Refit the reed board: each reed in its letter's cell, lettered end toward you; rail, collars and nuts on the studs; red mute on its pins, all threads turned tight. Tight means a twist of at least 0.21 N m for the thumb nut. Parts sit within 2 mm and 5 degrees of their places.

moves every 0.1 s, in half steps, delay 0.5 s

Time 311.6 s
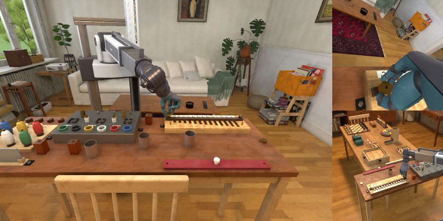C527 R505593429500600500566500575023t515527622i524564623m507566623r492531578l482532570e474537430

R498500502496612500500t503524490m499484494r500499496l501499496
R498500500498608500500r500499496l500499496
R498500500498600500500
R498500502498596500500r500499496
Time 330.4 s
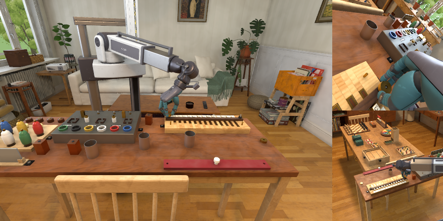C527 R506593428501600499404501471018t515530622i525562623m506564622r492528564l483531556e509538459

Rt506524490
Rt503512496i499494498m500493497r500500499
R498500504500498500500t499500500i501500500m500501500r500500501
R498500504500492500500t499499500i500501500r499500500
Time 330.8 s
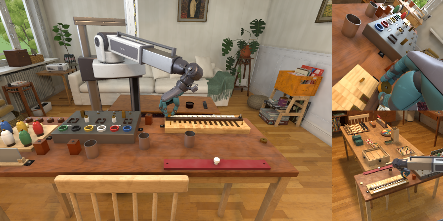C527 R506593428500600500401500489018t513530622i524561623m506565623r492528564l483531556e512538454

R498498504500486500500m500501500r500500499
R498500504500462498500t500500499i499501500m500501500r500500499
R498500502500428498500t500500499i500501500
R498500504500404500500t500496499i501507500m500505500r500500501
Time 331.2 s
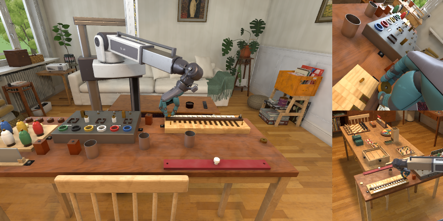C527 R506593428500600500401500490018t514530622i524561623m506565623r492528564l483531556e512538454

R500500504500394500500t500494500i500512500m500505500r499501505l499501504
R500500504498392500500t501495500i499509499r499501506l499500506
R498500504498392500500t501498501i499503499l500500510
R498500504498394498500i499498500r500502508l500500506
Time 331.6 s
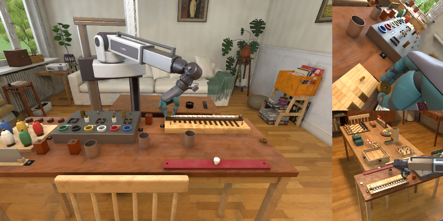C527 R506593428500600500403500477023t514528622i524564623m506567623r492528565l483531557e510538457

R498500504498394498500
R498498504498394498500r500501503l500500505
R496498504498396498500r500501503l500501505
R496498502498398498500
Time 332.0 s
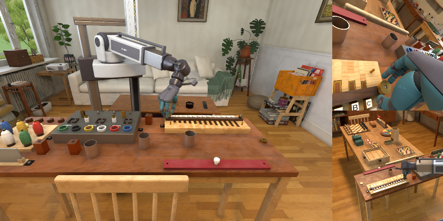C527 R506593428500600501443501418035t514523622i524574623m506572623r492529569l482532560e497538472

R496498502498402498500
R496498502498402498500
R496498500498398498500
R496498500498408496500
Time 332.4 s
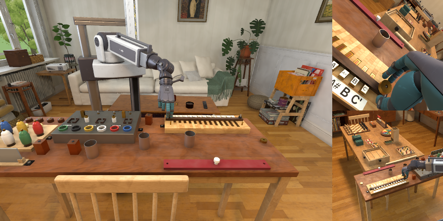C527 R506593429499600501516502401035t515522622i524572623m506572623r492531576l482532566e478537475

R496498500498444496500
hold
hold
R498500500
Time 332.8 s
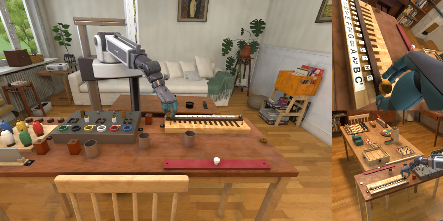C527 R506593429499600501577502436035t515522622i524572623m506572623r492532578l482532570e465537467

hold
hold
R498502500
hold
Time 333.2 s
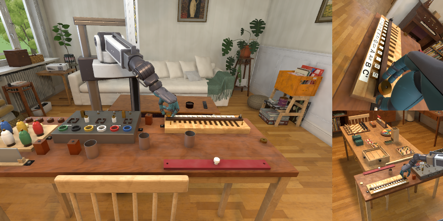C527 R505593429500600500597500475035t515522622i524572623m506572623r492532578l482532570e462537457

hold
hold
Rt500503500i500495500m500498500
Rt500506500i500492500m500495500
Ri500492500m500495500
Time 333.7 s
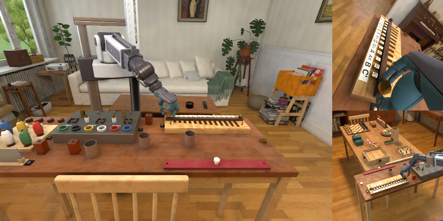C527 R505593429500600500597500475035t515522622i524572623m506572623r492532578l482532570e462537457

Rt500506500i500492499m500495500
Rt500505500i500498500m500495500
Rt500501500m500495500
Rt501509497i499493499m500496498r500499498
Rt502517493i498489497m500493496r500499496l501499496
R496500502500502500500t502522491i498486496m499490495l502499496
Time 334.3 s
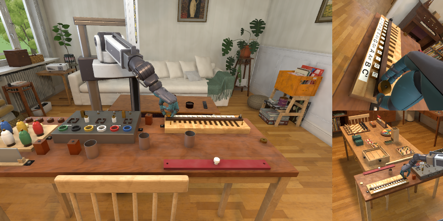C527 R506593429500600500597500475025t515527622i524566623m506568623r492532578l482532570e462538456

R498498502500514500500t502518493i498488497m499491496r500499496
R498498502500528500500t502517494r500499496l502500496
R498498502498536498500t503517494m500492497r500499496l501499496
R498498500498538500500r500499496l501499496
R498498500500536500500t506519493i498487497m500491497r500499496l500499496
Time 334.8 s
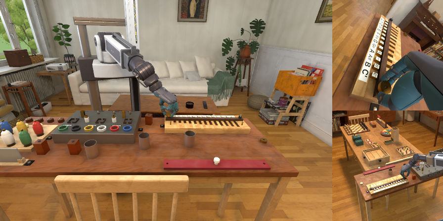C527 R506593429500600500597500475021t515530622i524564623m506566623r492531577l482532569e462538456

R498498500500536500500t507522491i498486496m500489496r500499496
R498498500498536500500t508525490i497485496m499488495r500499496l500500497
R498498502498536500500t509525490r500499496
R498498502500536500500r500500496l501501498
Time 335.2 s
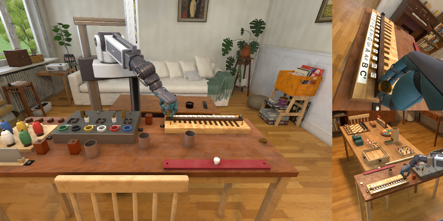C527 R506593429500600500591500459019t512530622i524564623m506565622r492530573l484531564e462538461

R498498500500536500500r500500496
R498498500500538500500
R498498500500538500500t511525489r500500497
R498498500500538500500
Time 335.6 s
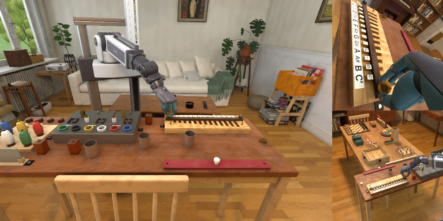C527 R506593429500600500577500436019t511530622i525563623m506565622r492529569l483530559e465538467

R498498500498538500500
R496500500500536500500
R494500499500536502500
R494498499500538502500
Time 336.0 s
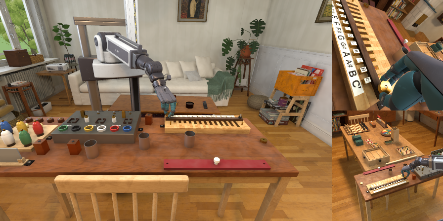C527 R506593429500600500557500418019t511530622i525562623m506565622r492528565l484531557e468537472

R494498499500536500500
R494498499500522500500
R494498499500510502500
hold
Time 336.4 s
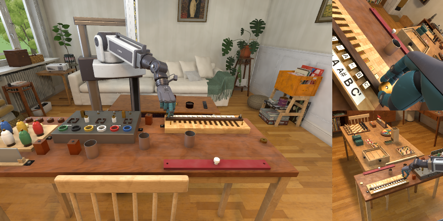C527 R506593429501600500534500406017t515531621i524561623m506566622r492528565l484531557e473538475

hold
R492500499500516500500
R492500499500530500500
R494498499500536500500
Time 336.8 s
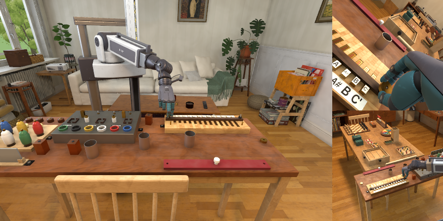C527 R506593429501600500512500401017t514531621i524560622m506566622r492528565l484531557e478538476

R494498499502536500500
R494498501502524500500
R492500501500510502500t511525490i497490497m500486495
hold
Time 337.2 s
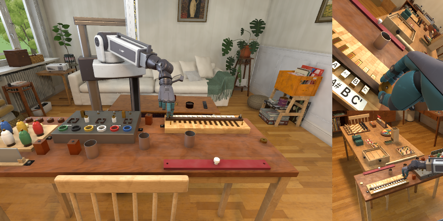C527 R506593429500600499508499400017t514531621i524560622m506566622r492528565l484531557e480538476

hold
Rt509519493i498492498m500489496
Rt503507498i499497499m500496498r500500499l500500501
Rt500499500i500501500m499500500r500499500l500500499
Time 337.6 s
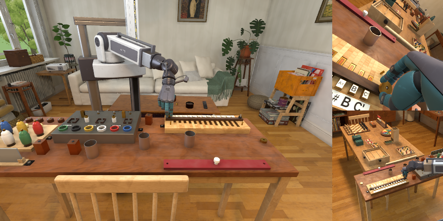C527 R507593428501600500486500401017t512531621i524559622m506566623r492528565l484531557e485538476

R494500501m499501500r499500500l501500500
Rt501500500r500501500l501500500
Rt501500500i499500500m500502500r500501500l500500501
Rt501498499i499502500m500504500
Rt502494499i500508500m500507500r500500503l500499504
Rt503492500i500513500m500508500r499501505l500500509
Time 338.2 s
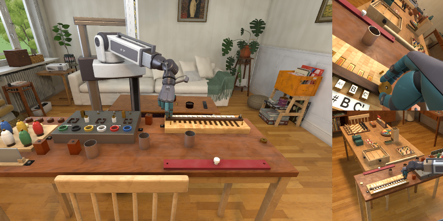C527 R506593428500600499485499401020t511529622i525561622m506567623r493528565l483531557e485538476

Rt502495501i499511500m500505500r499501505l499500506
Rt502499501i499505500m500501500r499500503l499500505
R498500502i499500500r500501503l499502507
Ri500498500m501498500r500501503
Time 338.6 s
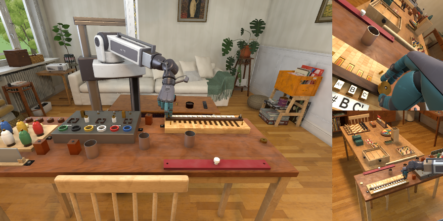C527 R506593428500600499485499401025t512527621i524564623m506570623r493529565l483531557e485538476

Rm501498500r500501503
Rr499501503
Rm500499500r499501503l501501502
hold
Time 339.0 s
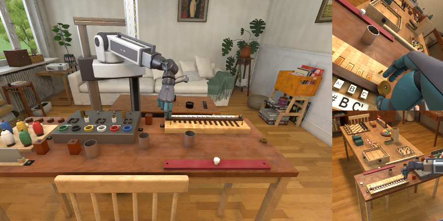C527 R506593428500600499485499401039t514521622i524575623m506576623r492530572l482530564e485538476

Rr500500501
hold
hold
R498500504
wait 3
R500480502
R500458502
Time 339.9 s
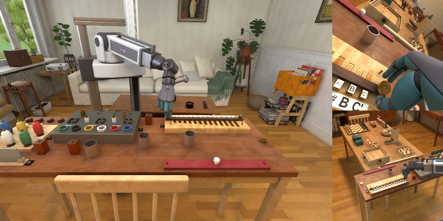C527 R506593428500600500485500401036t515522622i524573623m507573623r491532578l482533570e485538476

R498452502
R498458502
R498476502
R498492502
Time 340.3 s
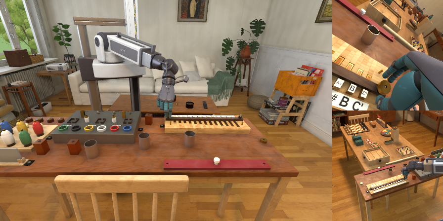C527 R506593429500600500485500401036t515522622i524573623m507573623r491531578l482533570e485538476

hold
hold
B502503500
B507512500
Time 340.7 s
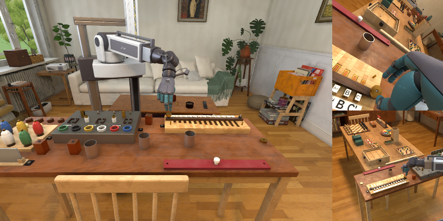C527 R506583429500600500485500401036t515522622i524573623m507573623r491531578l482533570e485530477

B514524500
B520536500
B525545500
B528550500
B529551500
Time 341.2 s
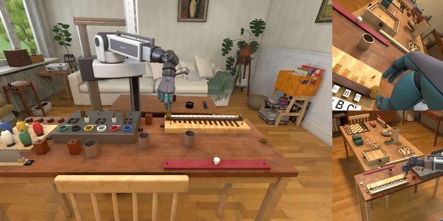C527 R506583429500600500485500401036t515522622i524573623m507573623r491531578l482533570e486529477

B528548500
B524542500
B519533500
B512521500
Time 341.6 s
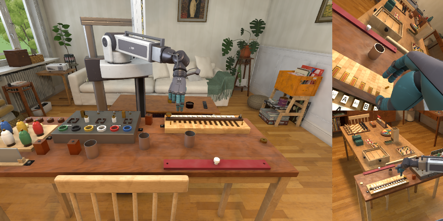C527 R522583426500600500485500401036t515522622i524573623m507573623r491531578l482533570e502530474

hold
hold
hold
hold
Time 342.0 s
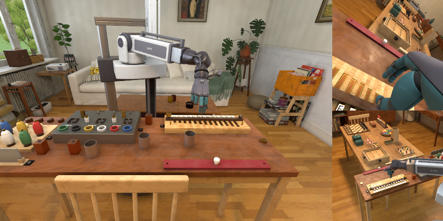C527 R546583422500600500485500401036t515522622i524573623m507573623r491531578l482533570e525529470

R504500500
R508480495500494500500
R523464488500486500500t500499500i500501500m500501500
R558472473500468500500
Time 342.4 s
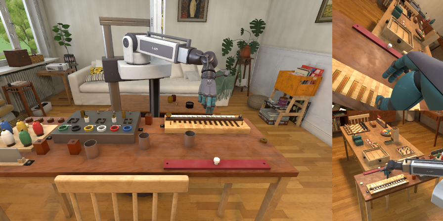C527 R551583421500600500485500401036t515522622i524573623m507573623r491531578l482533570e530529469

R594488458500452500500
R611498449500444498500i500501500m500501500
R613500447500440498500
R613500445500438498500
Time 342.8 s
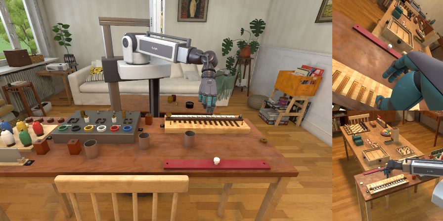C527 R552581420500600500486500401036t515522622i524573623m507573623r491531578l482533570e531528469

R613502447500440498500
R613514447500442498500
R605530451500444498500
R582560461500456496500
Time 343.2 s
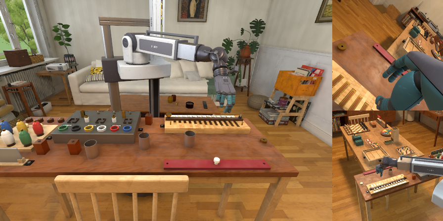C527 R570578412499600500517500401038t515521622i524574623m507574623r491531578l482533570e541525459

R556584475498470496500
R529582488498484498500
R508562499500494498500
R498534502500498498500
